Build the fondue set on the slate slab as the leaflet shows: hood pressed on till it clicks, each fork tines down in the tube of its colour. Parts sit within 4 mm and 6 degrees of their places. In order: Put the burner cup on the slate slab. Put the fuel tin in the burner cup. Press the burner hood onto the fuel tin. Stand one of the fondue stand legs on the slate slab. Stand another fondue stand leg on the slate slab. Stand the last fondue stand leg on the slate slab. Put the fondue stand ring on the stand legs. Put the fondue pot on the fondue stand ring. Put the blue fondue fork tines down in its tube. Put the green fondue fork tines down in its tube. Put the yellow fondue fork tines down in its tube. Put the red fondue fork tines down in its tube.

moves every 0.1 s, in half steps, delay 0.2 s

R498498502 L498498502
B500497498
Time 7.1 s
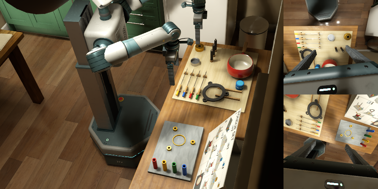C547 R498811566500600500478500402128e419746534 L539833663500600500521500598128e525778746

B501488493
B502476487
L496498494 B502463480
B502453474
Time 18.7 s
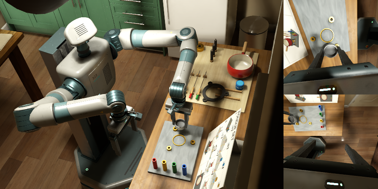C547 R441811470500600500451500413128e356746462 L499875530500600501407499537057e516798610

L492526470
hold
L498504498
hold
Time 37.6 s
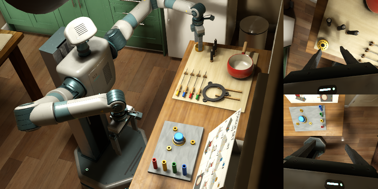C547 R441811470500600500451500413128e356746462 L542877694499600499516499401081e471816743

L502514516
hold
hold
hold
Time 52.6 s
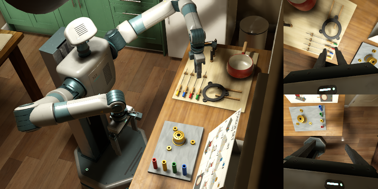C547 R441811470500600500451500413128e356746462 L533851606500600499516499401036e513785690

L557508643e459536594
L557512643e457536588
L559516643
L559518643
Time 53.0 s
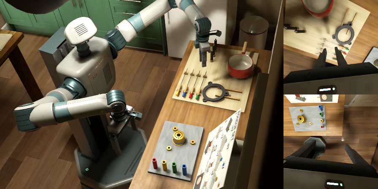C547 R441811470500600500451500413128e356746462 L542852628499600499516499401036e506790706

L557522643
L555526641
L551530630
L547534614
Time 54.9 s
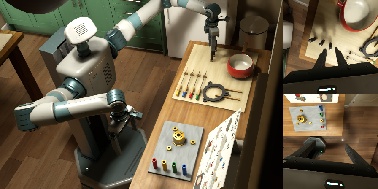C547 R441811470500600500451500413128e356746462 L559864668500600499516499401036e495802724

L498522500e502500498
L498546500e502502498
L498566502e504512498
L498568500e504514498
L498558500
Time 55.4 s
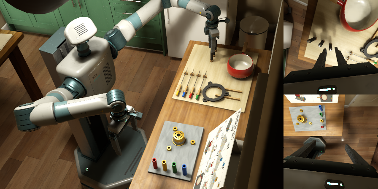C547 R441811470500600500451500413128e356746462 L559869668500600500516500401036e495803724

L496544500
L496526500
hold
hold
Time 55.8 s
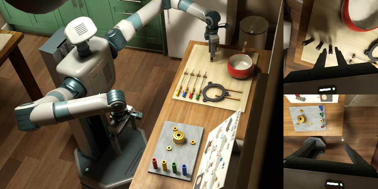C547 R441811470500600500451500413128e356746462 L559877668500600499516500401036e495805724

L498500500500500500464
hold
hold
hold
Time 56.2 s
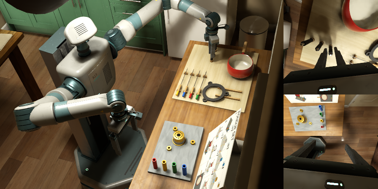C547 R441811470500600500451500413128e356746462 L559878668500600499516499401016e495805724

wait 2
L498476498
L496456492
L488442468
L479440438
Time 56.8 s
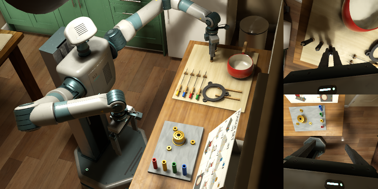C547 R441811470500600500451500413128e356746462 L559876668499600499516500401016e495805724

L469446406
L463454380e540464446
L459464366e547460434
L455470360
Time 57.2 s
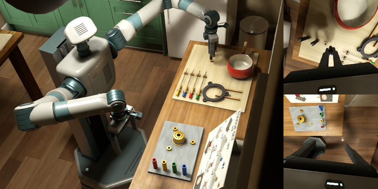C547 R441811470500600500451500413128e356746462 L555868656500600500516500401016e498801719

L453476358500500500500
L453480358
L453484356
L453486356e551466394
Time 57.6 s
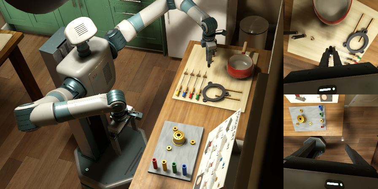C547 R441811470500600500451500413128e356746462 L549864634500600500516500401016e506795707

L455486356e547464388
L455488356e543466384
L455490356e539470380
L455492356
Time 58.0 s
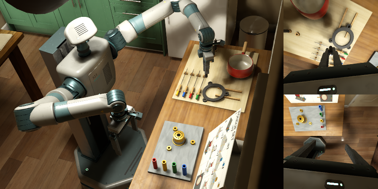C547 R441811470500600500451500413128e356746462 L542862611500600500516500401016e514790691

L453494356
L453494358
L453496356
L455496356
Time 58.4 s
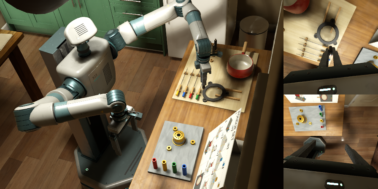C547 R441811470500600500451500413128e356746462 L536861588500600500516500401016e519786671

L455498356e507490358
L455500358e501494358
L455502358e493496356
L455504358e487502356
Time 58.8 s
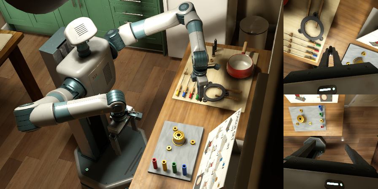C547 R441811470500600500451500413128e356746462 L529861566500600500516500401016e521784650

L455506358e481506356
L455508358
L455510358
L457514360
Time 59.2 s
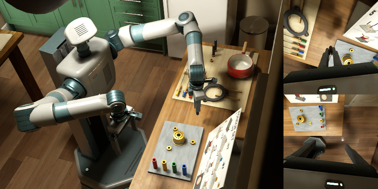C547 R441811470500600500451500413128e356746462 L522863543499600501516501401016e518784627

L459518370
L463524386
L473528414
L481532442
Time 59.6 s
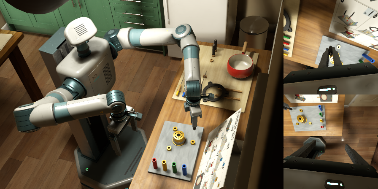C547 R441811469500600500451500413128e356746462 L516865522499600501516501401016e512788606

L490524470
hold
hold
hold
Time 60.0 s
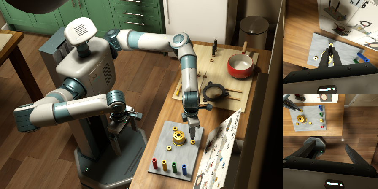C547 R441811470500600500451500413128e356745462 L514870514500600500516500401016e509791599

L498498502
hold
hold
hold
hold
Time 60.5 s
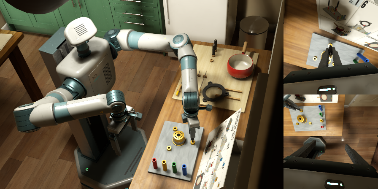C547 R441811470500600500451500413128e356746462 L514870514500600500516500401016e509792599

L500498506
hold
hold
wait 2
L500506504
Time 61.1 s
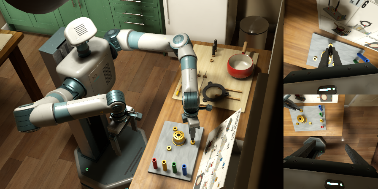C547 R441811470500600500451500413128e356746462 L514870514500600500516500401016e510792599

L500514506
L500522506
L500522504
L500520504
L500520502
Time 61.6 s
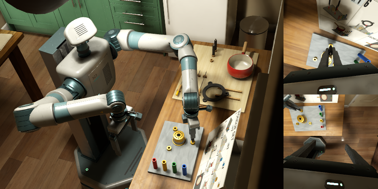C547 R441811470500600500451500413128e356746462 L514873514500600500516500401016e510793599

hold
hold
hold
hold
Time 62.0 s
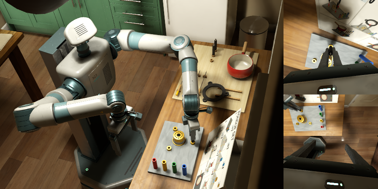C547 R441811470500600500451500413128e356746462 L514876514500600500516500401016e510795599

hold
L500500504500500500521
hold
hold
hold
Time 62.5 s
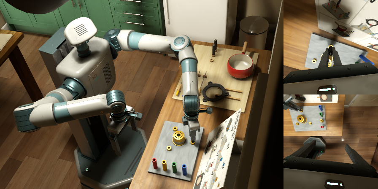C547 R441811470500600500451500413128e356746462 L514876514500600500516500401035e510795599

L498498502
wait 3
L500472504
L500444504
L500404506
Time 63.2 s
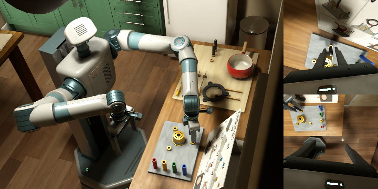C547 R441811470500600500451500413128e356746462 L514876514500600500516500401037e510795599

L502380512
L508370536
L517376564
L527396594
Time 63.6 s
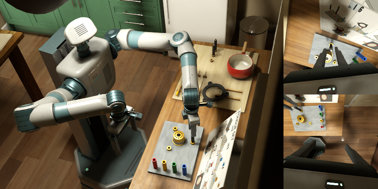C547 R441811470500600500451500413128e356746462 L515860516500600500516500401037e509786601

L535416618
L539438634e529460622
L541454642
L541468646
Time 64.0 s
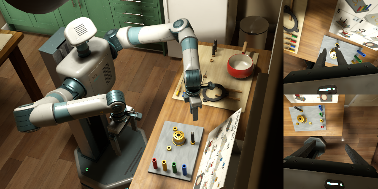C547 R441811470500600500451500413128e356746462 L520846532500600499516499401037e513777617

L541476646
L541484648
L543488650
L543494650
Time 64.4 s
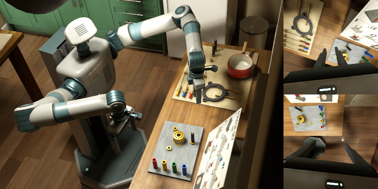C547 R441811470500600500451500413128e356746462 L526841554500600499516499401037e517775639

L543498650
L543502650
L543504650e489518630
L543508648
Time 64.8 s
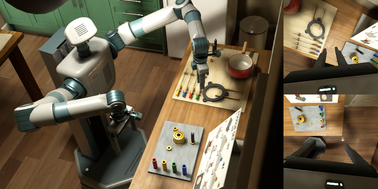C547 R441811470500600500451500413128e356746462 L533841577500600499516499401037e518777661

L543510648
L541512646
L541514648
L541516648
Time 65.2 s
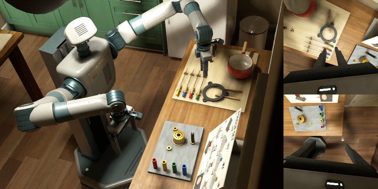C547 R441811470500600500451500413128e356746462 L540842600500600499516499401037e515781682

L541518648e463536604
L541520646e461536598
L541522644e459538592
L543524644e459538584
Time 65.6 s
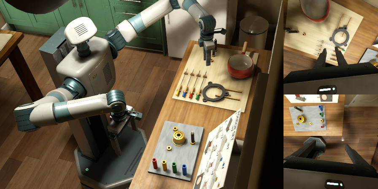C547 R441811470500600500451500413128e356746462 L547845623499600499516499401037e509787699

L541528646
L541530646
L541532644
L541536642
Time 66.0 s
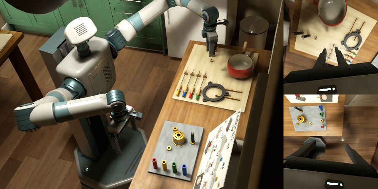C547 R441811470500600500451500413128e356746462 L554850646499600499516499401037e502794713

L539538640
L537542630
L531544616
L523544588
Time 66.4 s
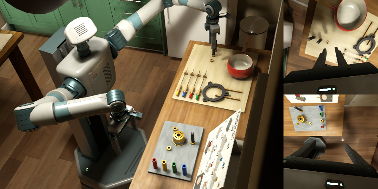C547 R441811470500600500451500413128e356746462 L560856668499600499516499401037e496800722

L515540560
L508528532
L502514514
hold
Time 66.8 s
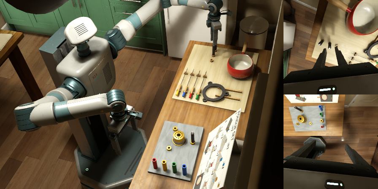C547 R441811470500600500451500413128e356746462 L563863679499600499516499401037e493804726

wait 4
L498496498
L496496496
Le500492498
hold
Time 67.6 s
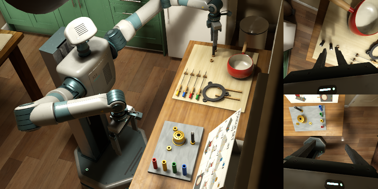C547 R441811470500600500451500413128e356746462 L564863680500600500516500401037e493804726

hold
hold
hold
hold
